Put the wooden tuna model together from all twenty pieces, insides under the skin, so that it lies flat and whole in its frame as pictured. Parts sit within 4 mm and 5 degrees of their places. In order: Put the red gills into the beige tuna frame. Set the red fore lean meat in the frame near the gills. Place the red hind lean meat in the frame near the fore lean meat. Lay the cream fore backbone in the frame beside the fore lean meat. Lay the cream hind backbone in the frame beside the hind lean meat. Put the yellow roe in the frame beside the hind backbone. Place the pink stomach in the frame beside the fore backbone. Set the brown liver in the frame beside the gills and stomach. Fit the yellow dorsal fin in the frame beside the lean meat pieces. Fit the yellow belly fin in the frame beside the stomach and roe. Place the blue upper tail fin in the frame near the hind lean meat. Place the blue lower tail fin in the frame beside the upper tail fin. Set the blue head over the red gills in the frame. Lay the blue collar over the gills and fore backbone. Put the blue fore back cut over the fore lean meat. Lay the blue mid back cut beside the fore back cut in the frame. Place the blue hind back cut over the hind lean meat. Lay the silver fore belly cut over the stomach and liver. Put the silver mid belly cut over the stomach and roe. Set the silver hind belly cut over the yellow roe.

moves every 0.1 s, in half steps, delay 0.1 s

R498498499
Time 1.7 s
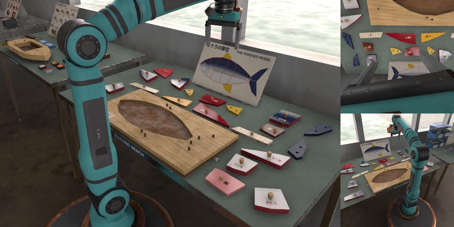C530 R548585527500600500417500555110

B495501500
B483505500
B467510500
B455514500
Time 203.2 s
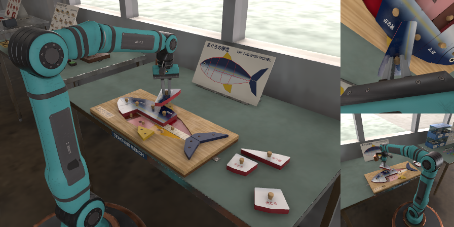C530 R492643542499600501401500484015

R546496334498406499500
R544498338498406499500
R542504348498412499500
R537512365498422499500
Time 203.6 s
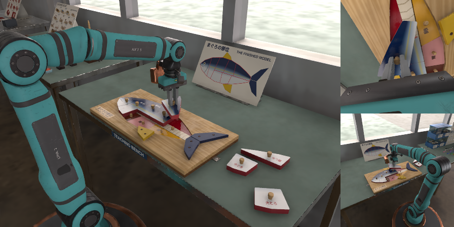C530 R500644514499600501426500433015

R528518395498440499500
R521524426498456499500
R512524457
R506522481
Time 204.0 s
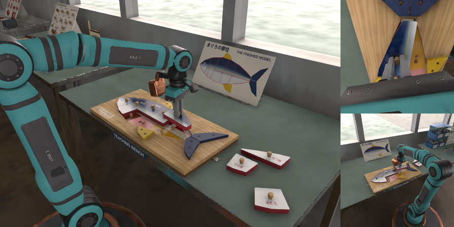C530 R504647500499600500446500416015

R501514492
hold
hold
hold
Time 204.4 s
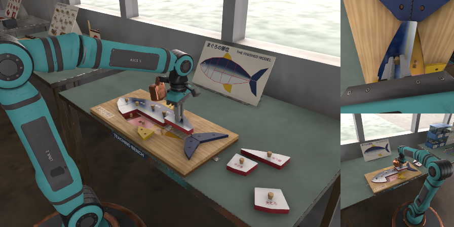C530 R504649499499600500449500414015

hold
hold
R498498499
R497498501
hold
R497498501
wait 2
R498500499
R496504498
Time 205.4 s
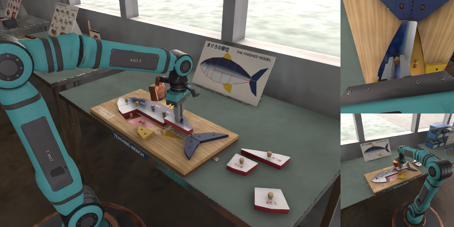C530 R504650499499600500448500414015

R496508498
R496510498501498498500
R496508498
R498506499
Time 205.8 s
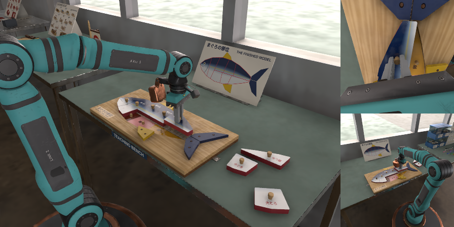C530 R504651499500600500449500414015

R498506499500500500500
R498506499
R498508499
R496508498
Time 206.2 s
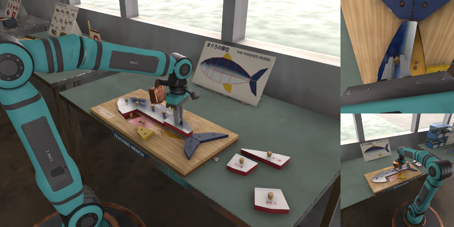C530 R504653499500600500449500414015

R496508498
R496508498
R497508497
R499508497
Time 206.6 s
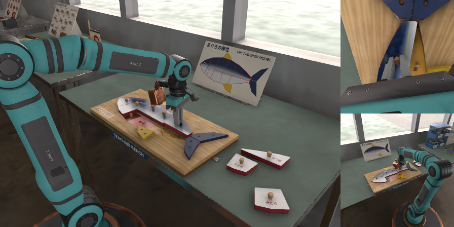C530 R504654499500600500449500414015

R501508498
R500506500
hold
R498500499
